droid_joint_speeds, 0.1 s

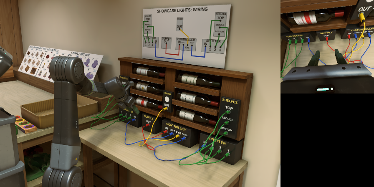R joints -28 17 91 -29 39 46, 597 146 953, 64 -1 -77, -1 -100 0, 50. Torso joints 250. Base. Camera -347 -797 1414, 70 66 -26, 69 -72 1

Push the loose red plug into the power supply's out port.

[-0.28, -0.56, 0.36, -0.36, 0.13, 0.41, 0.54, 0.000, 0.000, 0.000, 0.00]
